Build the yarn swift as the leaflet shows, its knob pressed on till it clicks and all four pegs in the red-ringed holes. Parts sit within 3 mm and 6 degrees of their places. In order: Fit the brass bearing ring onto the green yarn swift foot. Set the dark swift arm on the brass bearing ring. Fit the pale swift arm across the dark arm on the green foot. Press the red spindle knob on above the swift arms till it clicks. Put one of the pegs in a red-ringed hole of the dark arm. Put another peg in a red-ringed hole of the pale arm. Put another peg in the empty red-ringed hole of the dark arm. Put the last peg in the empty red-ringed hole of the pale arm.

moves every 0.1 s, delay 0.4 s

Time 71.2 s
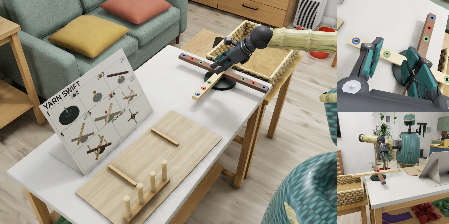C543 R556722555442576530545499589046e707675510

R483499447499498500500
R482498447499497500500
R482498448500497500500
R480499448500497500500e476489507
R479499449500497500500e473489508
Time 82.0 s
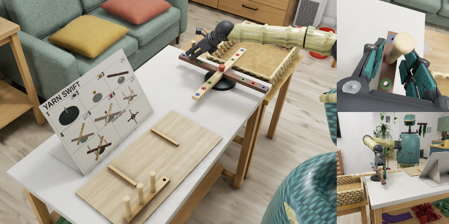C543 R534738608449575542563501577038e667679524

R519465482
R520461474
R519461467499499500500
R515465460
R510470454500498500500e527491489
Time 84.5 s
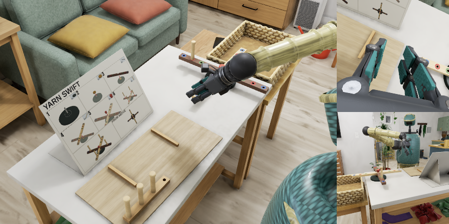C543 R527712496441575531547500588035e673650513

R477505449500496500500
R476505449500497500500
R476505449500497500500e446490492
R476505449500496500500
R476506450499496500500
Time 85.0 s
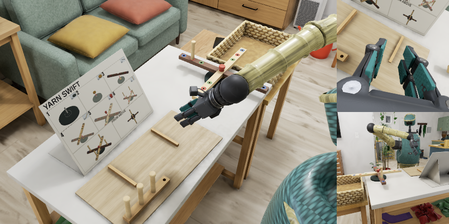C543 R516714469439575527541500591035e649642512

R476505450499496500500
R478506454500496500500
R481507460500497501500
R486507471500498501500
R491506482
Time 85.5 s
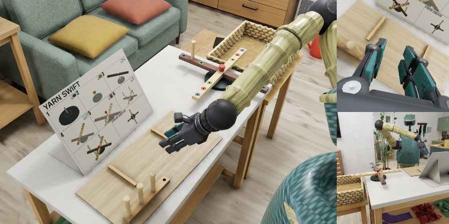C543 R503717441438575523535500594035e619636505

R496503491
hold
R501500500500499500500
hold
hold
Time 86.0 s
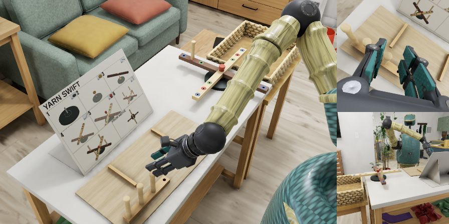C543 R495721425437575521532500595035e603635499

R496508501
R493516501
R493526501
R495532501
R498536501e484526508
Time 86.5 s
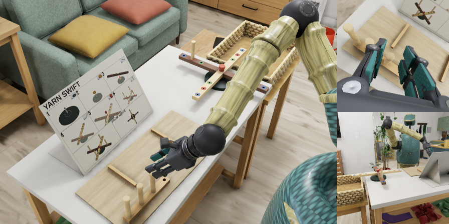C543 R495721425437575521531500595035e604635499

R500535500
R500531499
R500523499
R501517500
R501512500
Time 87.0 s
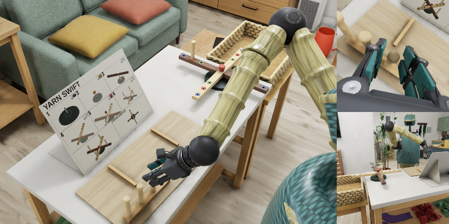C543 R492737425437575521531500595035e594647502

R500507500
hold
hold
hold
R500500499499500500473
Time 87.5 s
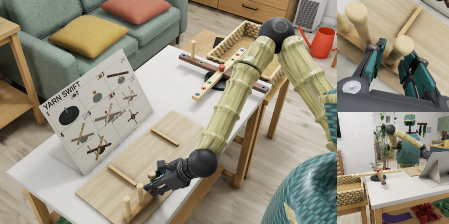C543 R492747425437575521531500595035e591653503

hold
R500500500500500500500
hold
hold
hold
R500494500
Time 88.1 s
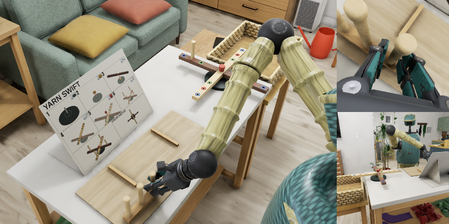C543 R492748425437575520531501595016e591653503

R500483500
R504474507
R509470518500501500500
R515473532500503500500
R520480542500503500500
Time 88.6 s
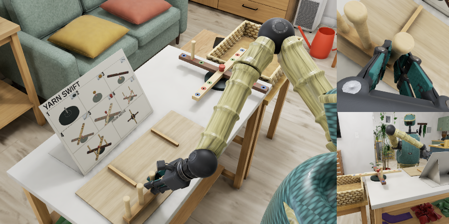C543 R492746425437575520531500595016e591653503

R523486547500503500500
R524490549500504499500
R524492549500504499500
R523493549500504500500
R523494549500504500500
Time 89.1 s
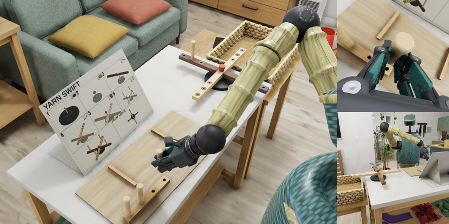C543 R501732443437575523535501594016e616644509

R524495550500504500500
R524495549501504500500
R524495549501504499500e550509504
R523495549500503499500
R523496549500503500500
